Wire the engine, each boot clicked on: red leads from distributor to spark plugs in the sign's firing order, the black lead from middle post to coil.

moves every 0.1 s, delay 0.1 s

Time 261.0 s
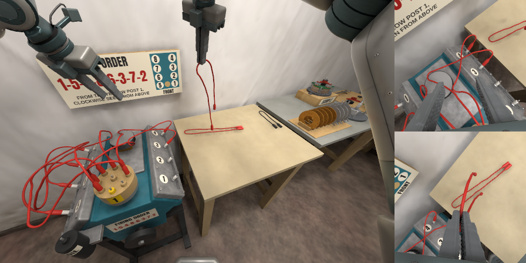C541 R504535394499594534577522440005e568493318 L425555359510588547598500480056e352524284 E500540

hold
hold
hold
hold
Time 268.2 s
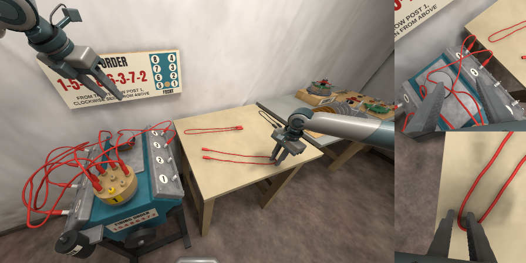C541 R598643354500600500465500594023e650556289 L425555360509588547598500480056e352524284 E500540

R500498499
R500487499502500500500
R500473499503500500500
R500456499506500500500
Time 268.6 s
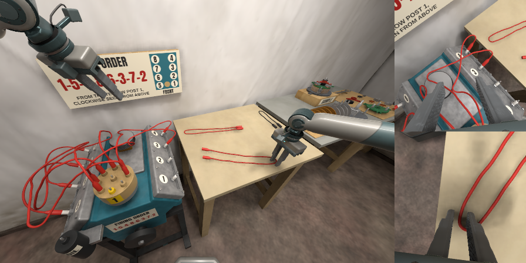C541 R598640354500600502465498594023e651556288 L425555360509588547598500480056e352524284 E500540

R499445499507500500533
R499440499508500500500
R500441499507500500500e506479487
R500447499506500500500
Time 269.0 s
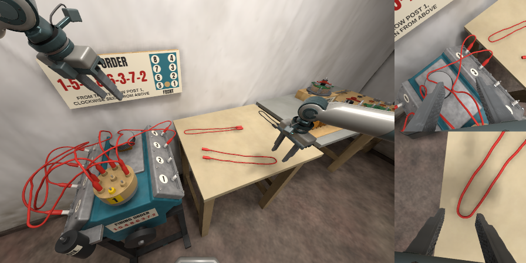C541 R598626354500600509465492593056e653552284 L425555360509588547598500480056e352524284 E500540

R500456499505500500500
R500470499
hold
hold
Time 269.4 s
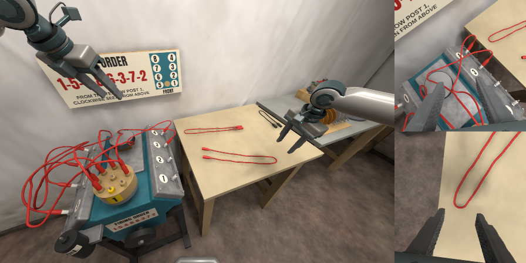C541 R598612354500599514465487593056e655546280 L425554360510588547598500480056e352524284 E500540

R499498499
hold
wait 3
R499499499 L498499498
hold
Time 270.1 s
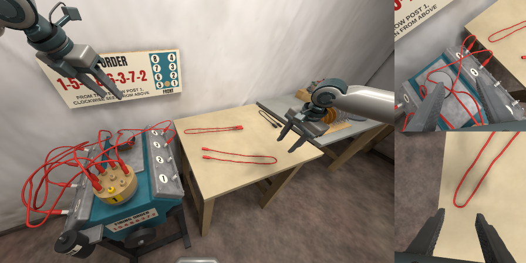C541 R598611354500599514465487593056e655546281 L425554360509588547598500480056e352524284 E500540

hold
hold
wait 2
B500496503
B501488509
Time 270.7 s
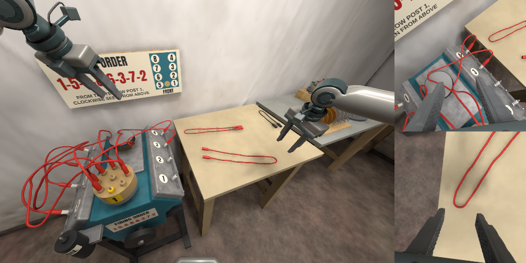C541 R598611354500599514465487593056e655546281 L424554360509588547598500480056e352524283 E500540

B502479517
B503470524
B503462530
B504454535
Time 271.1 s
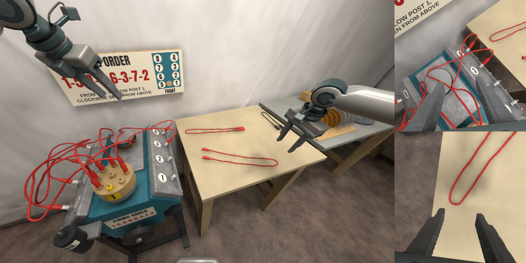C541 R598611354500599514465487593056e655546281 L425554360510588547598500480056e352524284 E500540

B505448541
L501499499 B506442546
B507437550
B507433553
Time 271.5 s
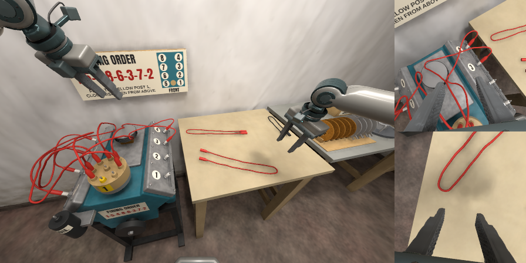C541 R598611354500599514465487593056e657546284 L424554360510588547598500480056e354524281 E500540

B508431555
B508429557
B508427558
B508427558
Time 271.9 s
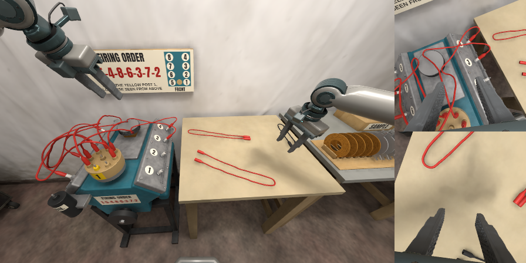C541 R598611354500599514465487593056e657546285 L424554360510588547598500480056e354524281 E500540

B508429557
B508432554
B507435552
B507439548
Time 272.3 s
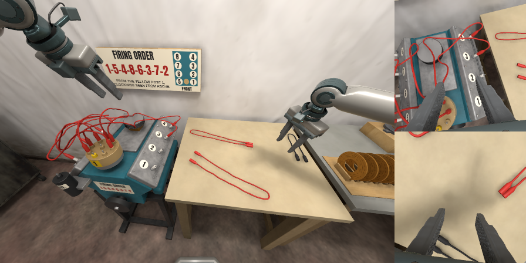C541 R598611354500599514465487593056e654546281 L424554360509588547598500480056e351524284 E500540

B506444544
B505451539
B504458534
B503466527
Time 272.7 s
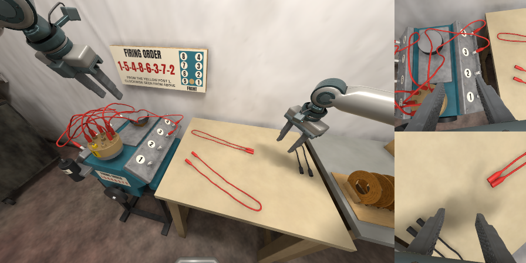C541 R598612354499599514465487593056e654546281 L424554360509588547598500480056e351524284 E500540

B502474521
B501483514
B500491507
hold
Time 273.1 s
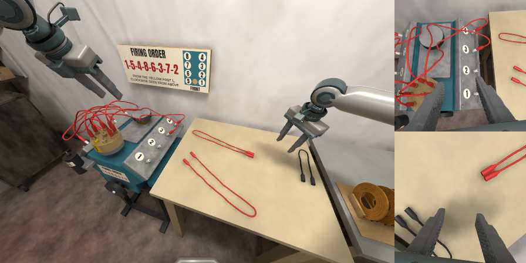C541 R597611354499599514465487593056e654546281 L424554360509588547598500480056e351524283 E500540

hold
hold
hold
hold
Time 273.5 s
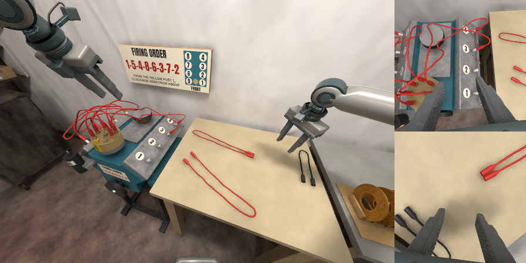C541 R598611354500599514465487593056e655546281 L424554360510588547598500480056e352524284 E500540

hold
hold
hold
R487500500501493497500 L499502497496507501500
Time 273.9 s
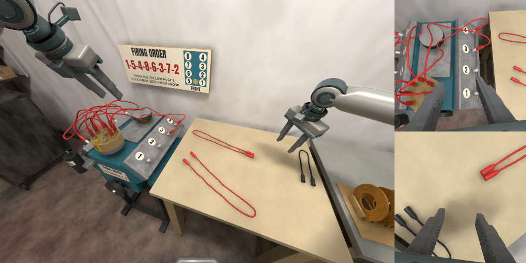C541 R598611354500599514465487593056e654546281 L424554360509588547598500480056e352524284 E500540

R474501502502486494500 L499506496492515502500
R460502504503478491500 L498509494487524505500
R451503506504474490500 L496512493484531507500
R444503507505470489500 L495513491482535509500
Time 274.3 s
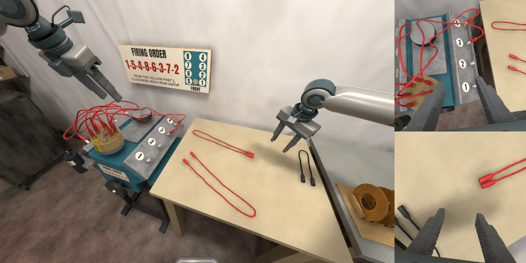C541 R588612355504598517448488584056e650545289 L424557359514593534592501460056e353525286 E500540

R440503508506468489500e465491546 L493514490482537511500
R438502508507466489500e463491545 L493513490483538513500
R436502508509465489500e461493544 L491513491484539516500
R435503508510465490500e461495541 L491513492486539518500e525487525
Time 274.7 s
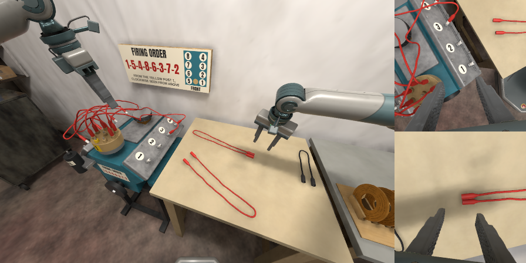C541 R570613358509596526421491560056e639542302 L422561356510599510568501427056e358525293 E500540

R434503509511465492500e460497539 L490512493487539519500e526476519
R433503509512465493500 L489512494490538520500e526467512
R432502509512465494500 L488511495492538521500e526461507
R431502509513465495500 L488511497494538522500e526458502
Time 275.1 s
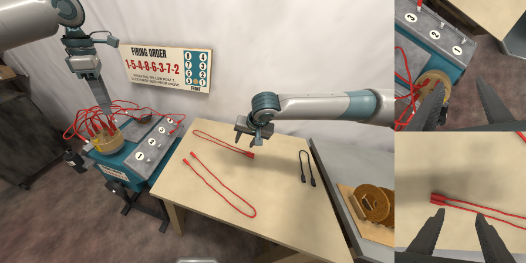C541 R549614361505591540403494526056e627541313 L418566354491600498533501405056e365516297 E500540

R430502509514465497500 L487510498496539522500e524462501
R429503508514466498500 L487510500498539523500e518474501
R429502508515466499500 L488509501501539523500e511486502
R428503507515465501500 L489509502504539522500e505494501
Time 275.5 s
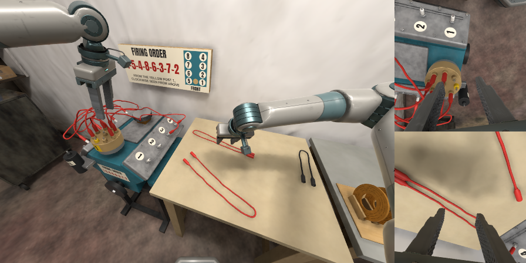C541 R530615364493586551400497493056e619542320 L415569354470595502496501400056e370508297 E500540

R428504506514465502500 L490509503506538522500
R431508505513467503500 L491509504508538521500
R435512505512470504500 L493508505509537519500
R447519503510475505500 L495507505510534517500
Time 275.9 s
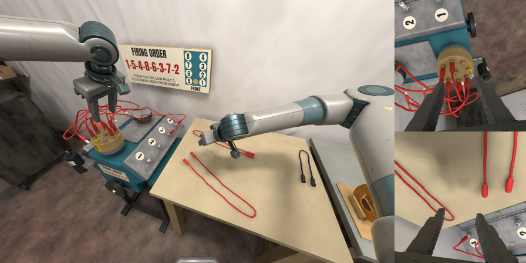C541 R505618366470577557411499454056e608548327 L411573356452584527451501413056e370507296 E500540

R459523503508480504500 L497506504510530514500
R474525501505487503500 L498504503509525511500
R486524500503493502500 L499503502508520508500
R494517499 L500502501505513505500
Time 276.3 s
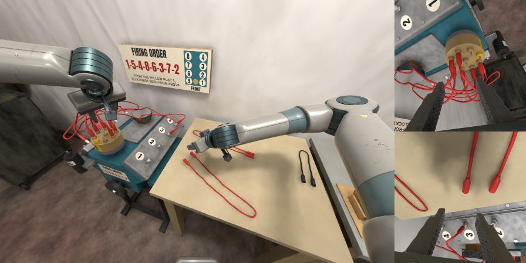C541 R494625367457572555421500439056e605556329 L410574357453573549428500431056e365510292 E500540

R498510499501499501500
hold
hold
hold
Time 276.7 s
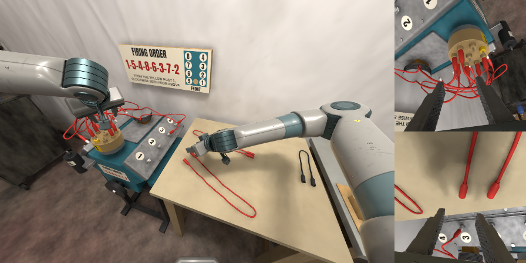C541 R494628367456571555422500438056e605559329 L410575358454571554424500435056e363511291 E500540

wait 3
R502498500 L501498499
Le503497501
hold
hold
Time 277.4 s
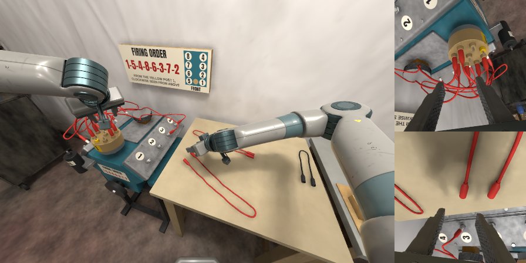C541 R494628368456571556422500438056e606559328 L410575358454571554424500435056e363511291 E500540

L501499499
R501499499
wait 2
R499510499499500500469
R498522499498499499500
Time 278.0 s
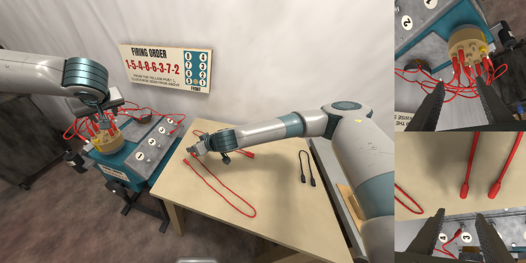C541 R494628368456571556422500438053e606559328 L410575358454571554424500435056e363510291 E500540

R497531499
R498532499
R499527499500500500500
R499521499
